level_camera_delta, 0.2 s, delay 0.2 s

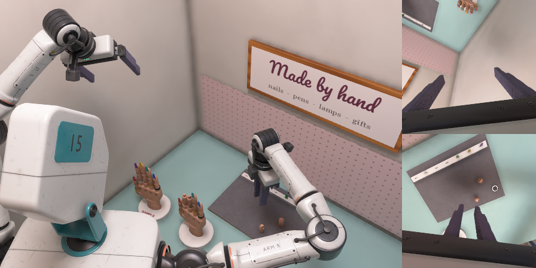R 138 965 723, -1 100 0, 30 0 -95, 28. L -280 551 862, 15 82 55, -99 15 4, 128. Base. Camera 1930, -4 68 73, 100 6 0

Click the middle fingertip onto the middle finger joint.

R563558495500568499500 L500500500500500500500 B500500500
